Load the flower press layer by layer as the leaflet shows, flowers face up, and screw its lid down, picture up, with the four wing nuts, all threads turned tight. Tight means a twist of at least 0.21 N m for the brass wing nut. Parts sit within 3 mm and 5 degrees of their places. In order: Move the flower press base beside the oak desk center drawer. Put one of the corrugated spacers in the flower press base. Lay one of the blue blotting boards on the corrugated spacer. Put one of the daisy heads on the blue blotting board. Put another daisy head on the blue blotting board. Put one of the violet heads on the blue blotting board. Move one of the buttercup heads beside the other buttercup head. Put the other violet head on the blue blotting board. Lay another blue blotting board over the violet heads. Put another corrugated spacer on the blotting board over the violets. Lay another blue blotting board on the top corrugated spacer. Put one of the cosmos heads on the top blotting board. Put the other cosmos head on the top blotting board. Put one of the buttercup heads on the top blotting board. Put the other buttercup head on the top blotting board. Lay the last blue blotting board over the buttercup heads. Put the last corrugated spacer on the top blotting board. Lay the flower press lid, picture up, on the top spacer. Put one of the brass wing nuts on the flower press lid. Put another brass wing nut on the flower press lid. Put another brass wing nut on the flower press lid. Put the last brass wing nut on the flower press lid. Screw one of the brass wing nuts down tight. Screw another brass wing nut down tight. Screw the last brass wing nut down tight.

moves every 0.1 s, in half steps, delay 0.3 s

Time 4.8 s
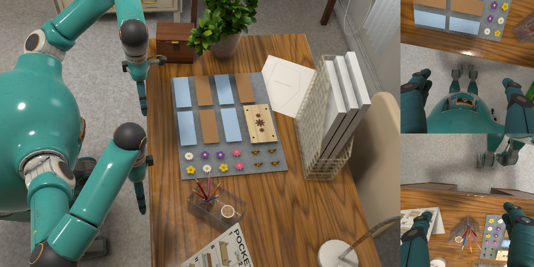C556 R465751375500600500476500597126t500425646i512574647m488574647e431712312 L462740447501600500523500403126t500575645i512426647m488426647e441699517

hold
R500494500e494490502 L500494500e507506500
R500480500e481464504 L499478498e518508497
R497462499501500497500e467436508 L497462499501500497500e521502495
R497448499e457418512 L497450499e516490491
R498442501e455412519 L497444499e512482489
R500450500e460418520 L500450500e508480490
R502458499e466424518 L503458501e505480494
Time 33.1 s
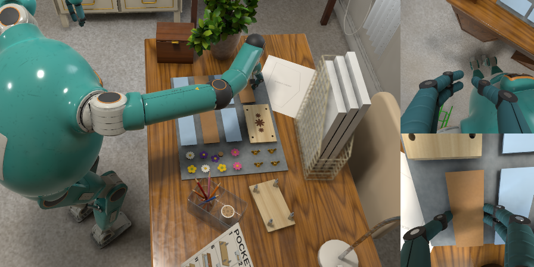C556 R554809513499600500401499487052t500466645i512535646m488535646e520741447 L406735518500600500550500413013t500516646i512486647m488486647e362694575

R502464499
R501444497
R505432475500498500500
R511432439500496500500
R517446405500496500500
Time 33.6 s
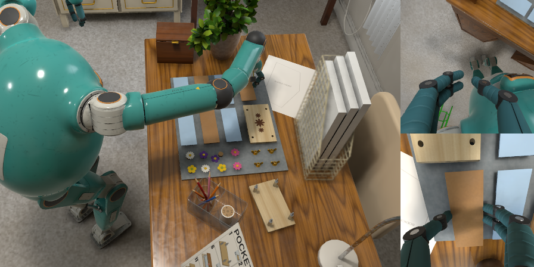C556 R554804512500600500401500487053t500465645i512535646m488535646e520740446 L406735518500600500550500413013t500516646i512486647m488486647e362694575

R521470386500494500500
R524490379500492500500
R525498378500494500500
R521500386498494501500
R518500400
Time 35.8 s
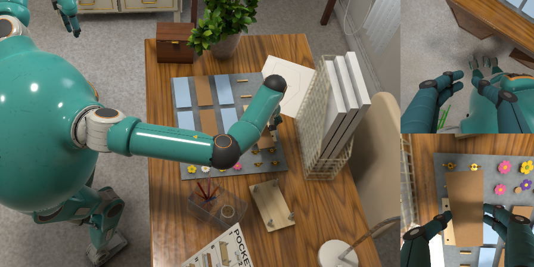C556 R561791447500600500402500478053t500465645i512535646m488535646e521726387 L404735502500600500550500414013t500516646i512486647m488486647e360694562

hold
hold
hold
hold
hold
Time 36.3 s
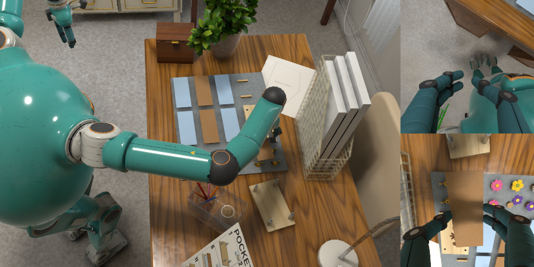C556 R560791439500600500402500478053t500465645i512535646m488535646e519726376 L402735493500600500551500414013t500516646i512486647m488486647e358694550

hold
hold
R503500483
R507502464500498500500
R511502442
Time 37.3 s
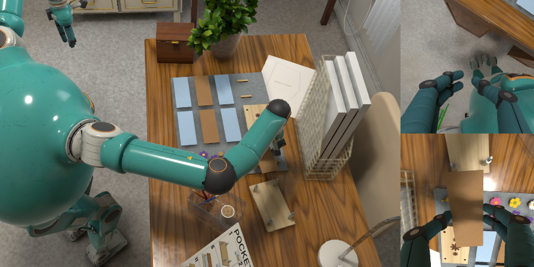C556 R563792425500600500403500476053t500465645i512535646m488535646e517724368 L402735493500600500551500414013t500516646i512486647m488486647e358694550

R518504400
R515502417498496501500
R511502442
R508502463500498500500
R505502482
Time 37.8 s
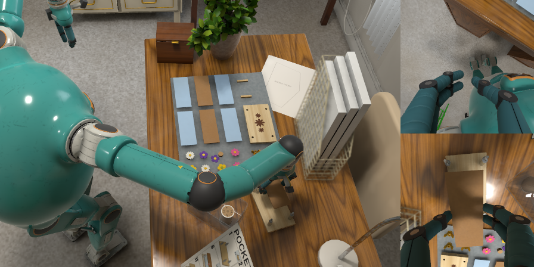C556 R568794396500600500404500471053t500465645i512535646m488535646e509717355 L402735493500600500551500414013t500516646i512486647m488486647e358694550

hold
hold
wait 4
R498514501
R498528504499502498500
R497544502
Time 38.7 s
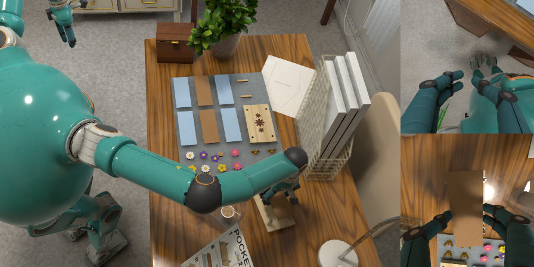C556 R570794389500600500405500469053t500465645i512535646m488535646e508715352 L402735493500600500551500414013t500516646i512486647m488486647e358694550

R498552501
R500548500
R502536499
R502524499
R499514498
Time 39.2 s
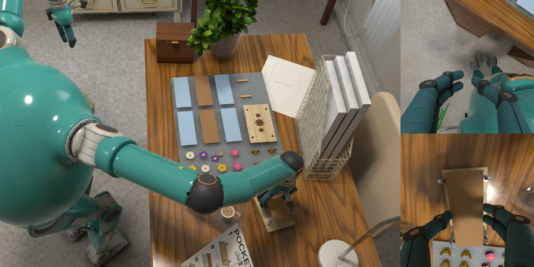C556 R569801389500600499405500470053t500465645i512535646m488535646e509718353 L402735493500600500551500414013t500516646i512486647m488486647e358694550

R500506500
R500502500
hold
hold
hold
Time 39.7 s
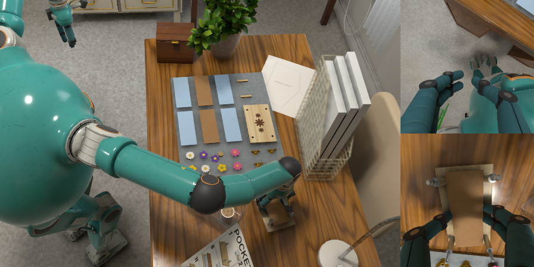C556 R569809389500600500405500470053t500465645i512535646m488535646e510721354 L402735493500600500551500414013t500516646i512486647m488486647e358694550

hold
hold
Rt500507499i500494499m500494499
Rt500501500i500499500m500499500
Rt500499500i500502500m500502500
Rt500498500i500503500m500503500
Rt500497500i500504500m500504500
Rt500494500i500505500m500505500
Rt500495500
Rt500497500m500502500
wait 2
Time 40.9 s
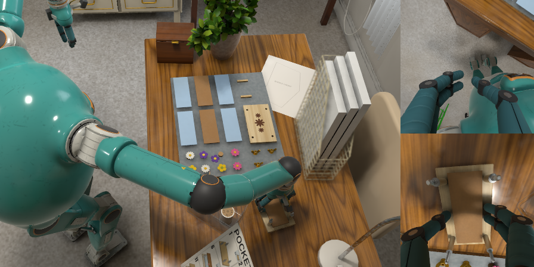C556 R569809389500600500405500470062t500460646i512539646m488539646e510721354 L402735493500600500551500414013t500516646i512486647m488486647e358694550

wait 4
R500492500
R500478500
R498454504
R497432509
R486432536501502502500
R468458580501504502500
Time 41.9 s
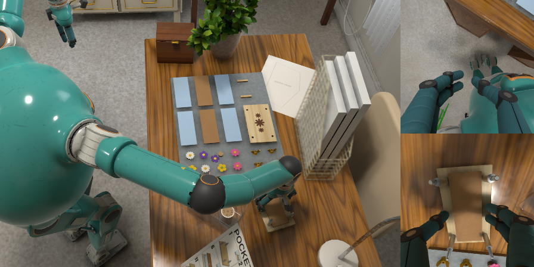C556 R570807389500600500405500470067t500457646i512541646m488541646e509720354 L402735493500600500551500414013t500516646i512486647m488486647e358694550

R457484614500506500500
R453496625500508500500e526520538
R453500625501510502500e529520548
R452500623501510502500e533526558
R452502623500508500500
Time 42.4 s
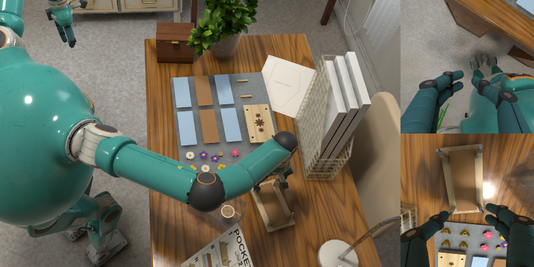C556 R565794401500600500404500472067t500457646i512541646m488541646e510718355 L402735493500600500551500414013t500516646i512486647m488486647e358694550

R453502622500508500500
R452504623501508502500
R453504622501508502500
R456510613500508500500
R461520598500506500500
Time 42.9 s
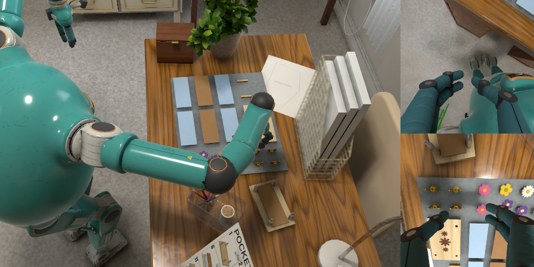C556 R550794438500600499402500481067t500457646i512541646m488541646e518725371 L402735493500600500551500414013t500516646i512486647m488486647e358694550

R471528571502504499500
R484530540
R494522519500502500500
R499510506
hold
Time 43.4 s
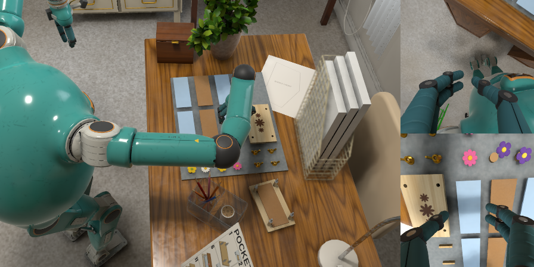C556 R539797465500600500401500487067t500457646i512541646m488541646e522733393 L402735493500600500551500414013t500516646i512486647m488486647e358694550

hold
hold
hold
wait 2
R498516501
R497530502
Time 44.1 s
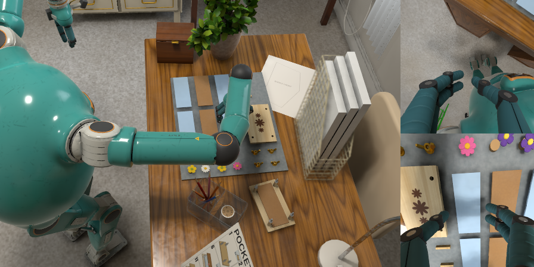C556 R538800468500600500401500488067t500457646i512541646m488541646e522735395 L402735493500600500551500414013t500516646i512486647m488486647e358694550

R497538502501500502500
R498536501
R500528500
R500516500
R500506500
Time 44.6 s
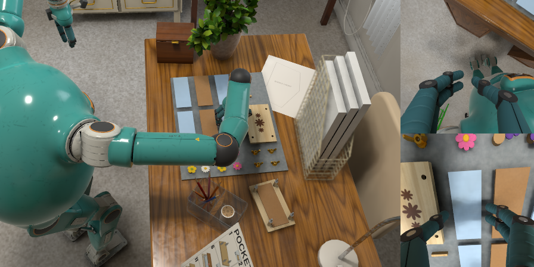C556 R538805468500600500401500488067t500457646i512541646m488541646e522738395 L402735493500600500551500414013t500516646i512486647m488486647e358694550

R500502500
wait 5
Rm500501501
Rt500502500i500499501m500499501
Rt500505500i500495500m500495500
hold
Rt500505500i500495500m500495500
Rt500505500i500495500m500495500
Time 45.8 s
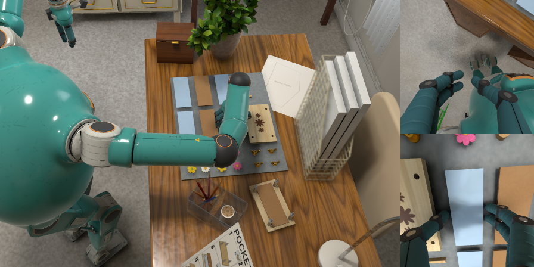C556 R538809468499600500401499488066t500458646i512541647m488541647e521739396 L402735493500600500551500414013t500516646i512486647m488486647e358694550

Rm500495500
Rt500501500i500499500m500499500
Rt500513497i500490498m500490498
Rt500524493i500481496m500481496
Rt500527492i500478495m500479496
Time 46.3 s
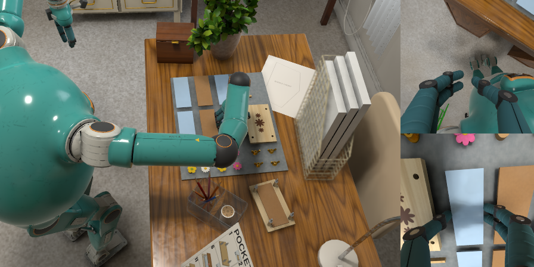C556 R538809468499600500401499488054t500465645i512536647m488537647e521739396 L402735493500600500551500414013t500516646i512486647m488486647e358694550

Rt500524493i500479496m500481496
Rt500521495i500482497m500483497
Rt500518496i500484498m500485498
Rt500516496i500485497m500486498
Rt500515497i500486498m500487498
R500492500i500487498m500488498
R500480500t500514497
R502458496m500489498
R505438489500498500500e502464489
R516436457500496500500i500488498
R532446420500494500500
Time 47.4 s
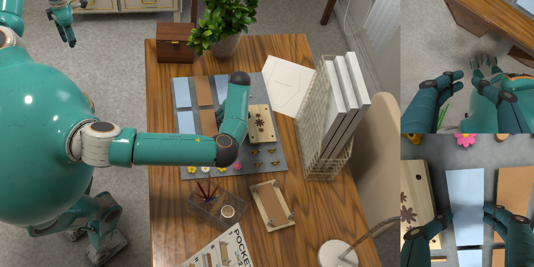C556 R538807468499600500401499488053t500466645i512535646m488536646e522739395 L402735493500600500551500414013t500516646i512486647m488486647e358694550

R542468391500492500500
R545488382500492500500
R548498379500492500500
R548498379500492500500
R548498377498492501500
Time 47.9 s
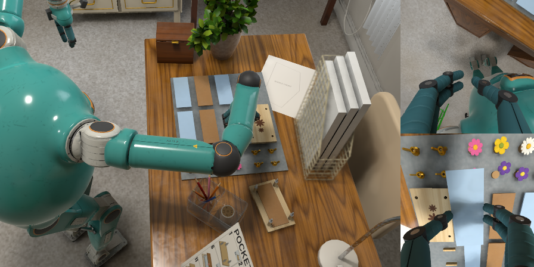C556 R543794456500600500401500484053t500466645i512535646m488536646e521729381 L402735493500600500551500414013t500516646i512486647m488486647e358694550

R548498377497490499500
R548500379499490498500
R548500379499492498500
R545500389500494500500
R538500403500494500500
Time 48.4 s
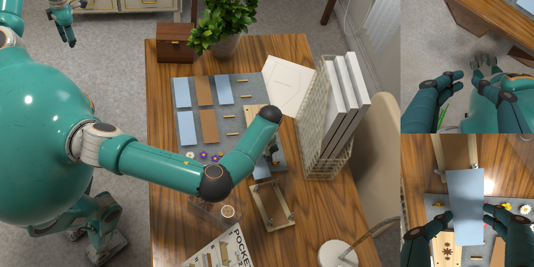C556 R557793420500600500403500476053t500466645i512535646m488536646e513721361 L402735493500600500551500414013t500516646i512486647m488486647e358694550

R527504430
R517508454497498499500
R510508476
hold
hold
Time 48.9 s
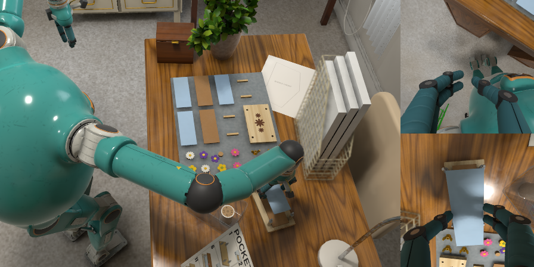C556 R568794393500600501405500470053t500466645i512535646m488536646e508716353 L402735493500600500551500414013t500516646i512486647m488486647e358694550

hold
hold
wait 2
R500512500502500499500
R501528502
R500542500
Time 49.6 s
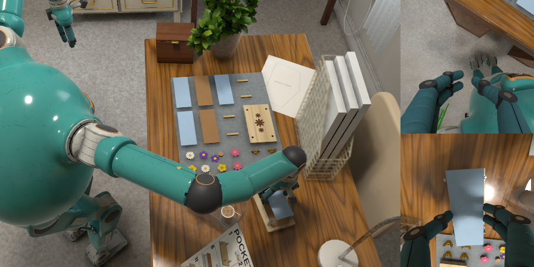C556 R569795390500600499405500470053t500466645i512535646m488536646e508716353 L402735493500600500551500414013t500516646i512486647m488486647e358694550

R500550500
R502544499
R500534500
R500522500
R500514500
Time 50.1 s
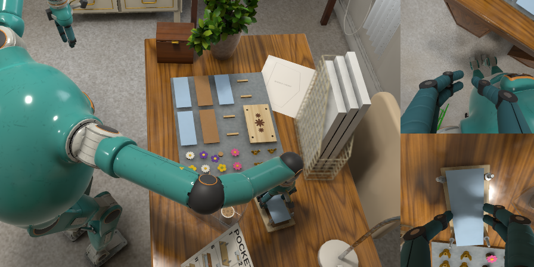C556 R569804390500600500405500470053t500466645i512535646m488536646e509719353 L402735493500600500551500414013t500516646i512486647m488486647e358694550

hold
hold
hold
hold
hold
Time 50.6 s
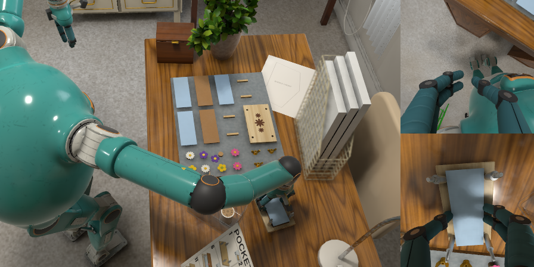C556 R569809390500600500405500470053t500466645i512535646m488536646e510721354 L402735493500600500551500414013t500516646i512486647m488486647e358694550

hold
hold
Rt500507499i500494499m500495499
Rt500499500i500499500m500499500
Rt500499500i500501500m500501500
Rt500498500i500503500m500503500
Rt500497500i500504500m500504500
Rt500497500i500504500m500504500
Rt500496500i500502500m500502500
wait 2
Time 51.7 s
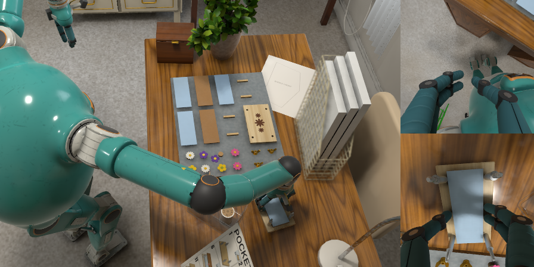C556 R569809390500600500405500470060t500462645i512539646m488539646e510721354 L402735493500600500551500414013t500516646i512486647m488486647e358694550

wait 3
R500492500
R500478500
R497454502500498500500
R495430506501494502500
R479432529501474502500
R451456563500446500500
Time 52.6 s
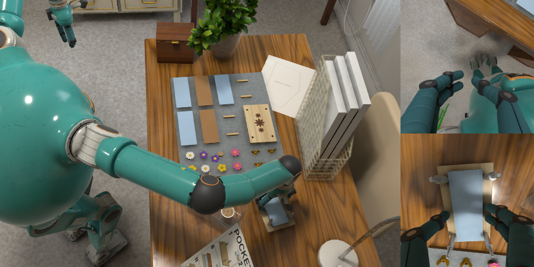C556 R570807390500600500405500470064t500459645i512540646m488540646e510720354 L402735493500600500551500414013t500516646i512486647m488486647e358694550

R433482583498428501500
R429494580498422501500
R430500570500420500500
R427500560501418502500
R424500548499420503500
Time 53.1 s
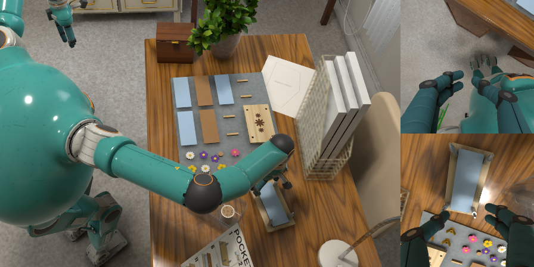C556 R560793401500600500421500439064t500459645i512540646m488540646e507715352 L402735493500600500551500414013t500516646i512486647m488486647e358694550

R421502540498420501500
R414502530500420500500
R405502522501420502500
R404510515501426502500
R410522514499434503500
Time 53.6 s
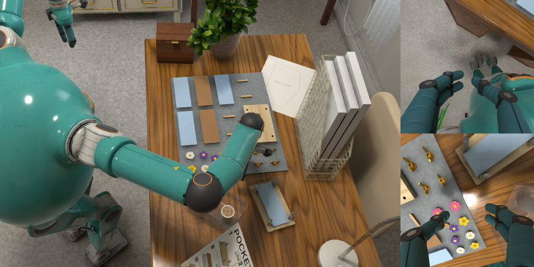C556 R542793415500600500477500403064t500459645i512540646m488540646e507714352 L402735493500600500551500414013t500516646i512486647m488486647e358694550

R429530513498448501500
R456530511500466500500
R480522506501484502500
R494510502
hold
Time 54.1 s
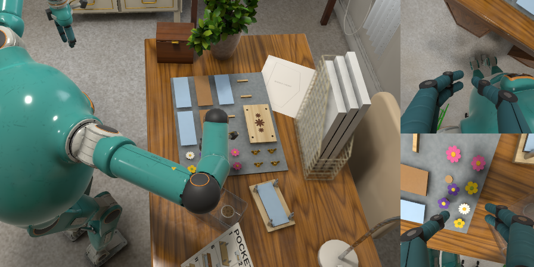C556 R516797421501600499548499412064t500459645i512540646m488540646e506713351 L402735493500600500551500414013t500516646i512486647m488486647e358694550

R500500500500500500500
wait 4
R502502499t500508500i500492500m500492500
R502504499t500512500i500488500m500488500
R500506500500498500500t500511500i500489500m500488500
R499506498t500509498i500493499m500493499
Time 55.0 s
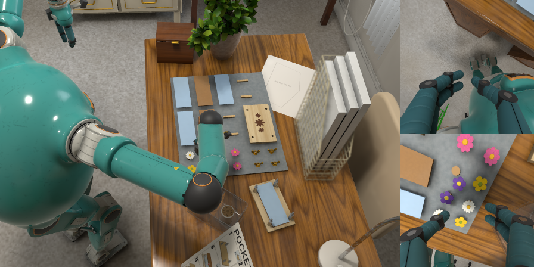C556 R513800421500600500554500416064t500459645i512540646m488540646e507714352 L402735493500600500551500414013t500516646i512486647m488486647e358694550

R499506498500498500500t500502500i500497500m500498500
R500506500500498500500t500508498i500494499m500494499
R500508500500498500500t500516495i500487497m500487497
R501508497500496500500t500498501i500501501m500500501
R501508497i500505501
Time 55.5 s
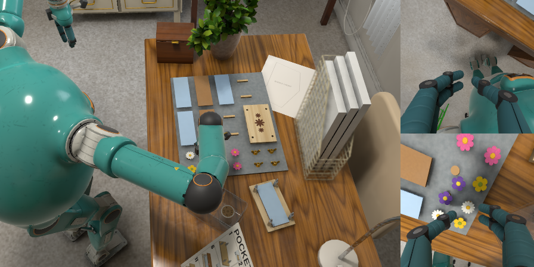C556 R514802421500600500555500417039t500472645i512528646m488528646e507714352 L402735493500600500551500414013t500516646i512486647m488486647e358694550

R500510500500496500500
R500522500500496500500
R499532498500496500500m500501500
R500528500
R500516500500498500500
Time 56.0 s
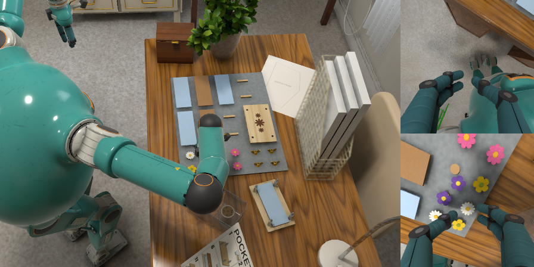C556 R513804421500600500558500418037t500472645i512527646m488526647e507716352 L402735493500600500551500414013t500516646i512486647m488486647e358694550

R502508499
hold
R500500500
hold
Rm500501500
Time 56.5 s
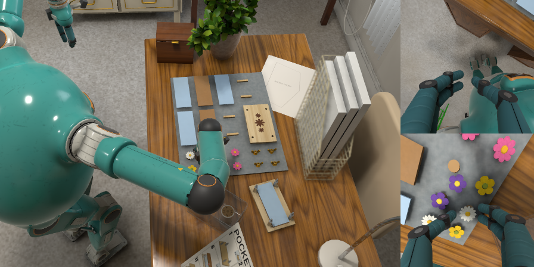C556 R514809421500600500560500420039t500471646i512528646m488527647e509719353 L402735493500600500551500414013t500516646i512486647m488486647e358694550

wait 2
Rt500505500i500496500m500495500
hold
Rt500505500i500496500m500495500
Rt500505500i500496500m500495500
Rt500504500i500496500m500495500
Ri500496500
Rt500504499m500497499
Rt500512496i500493498m500492497
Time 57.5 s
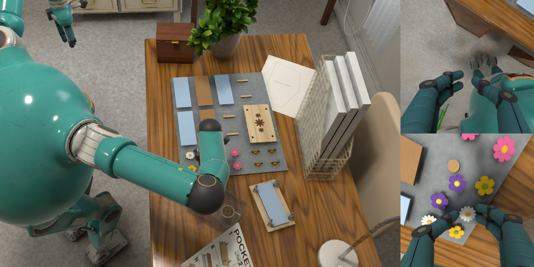C556 R514809421500600500560500420028t500477646i512523646m488522647e509719353 L402735493500600500551500414013t500516646i512486647m488486647e358694550

Rt500518493i500489496m500487495
Rt500514494i500490496m500489496
Rt500513495i500490497
Rt500511496i500491497m500490497
hold
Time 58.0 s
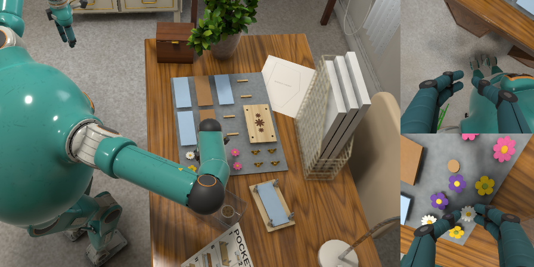C556 R514809421500600500560500420021t500481645i512520646m488519646e509719353 L402735493500600500551500414013t500516646i512486647m488486647e358694550

hold
R500494500i500492498
R500482500
R502462503500502500500
R509440506500504500500
R533436516500510500500t500510497m500491498
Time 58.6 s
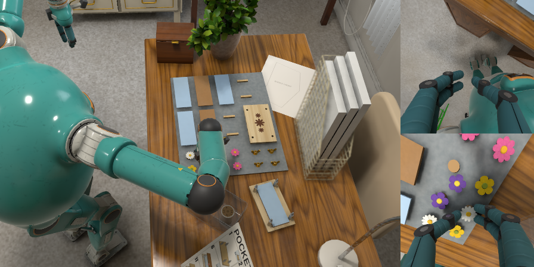C556 R513809421500600500560500420021t500481645i512520646m488519646e509718353 L402735493500600500551500414013t500516646i512486647m488486647e358694550

R570446534500516500500
R598466544500520500500m500491497
R617484546500524500500t500509497i500493498
R621496524500526500500t500508497i500494498m500493497
R617500487500528500500i500495498m500494498
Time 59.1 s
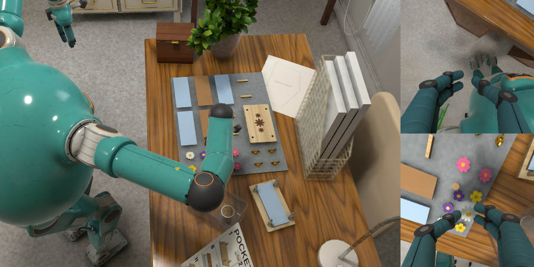C556 R524794426500600500552500415022t500481645i512520646m488519647e508716354 L402735493500600500551500414013t500516646i512486647m488486647e358694550

R605500444499528498500
R584500410499526498500m500493498
R564502395501522497500t500509497i500493498m500492498
R548502404501518497500t500510496
R537504426499512498500i500492498m500491497
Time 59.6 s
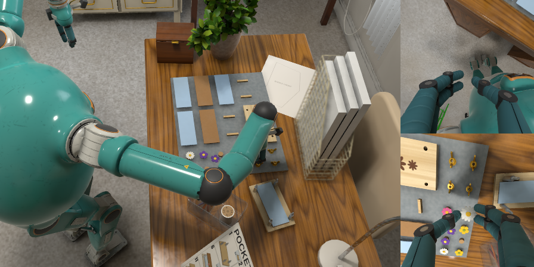C556 R552793426499600500532500405022t500481645i512520646m488519646e514725362 L402735493500600500551500414013t500516646i512486647m488486647e358694550

R526508453499508498500t500510497
R515508475
R505504489
hold
hold
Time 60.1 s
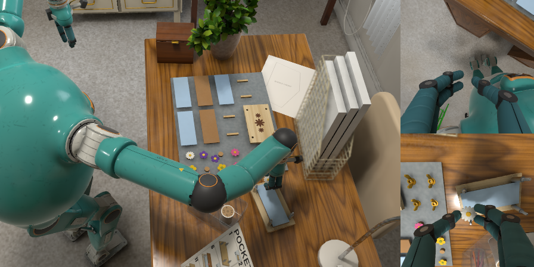C556 R565795404500600500517500401022t500481645i512520646m488519646e510720355 L402735493500600500551500414013t500516646i512486647m488486647e358694550

Rt500509497i500494498m500493498
hold
Rt500508497
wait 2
R500512500
R500524500500502500500
R499538498
R499544498
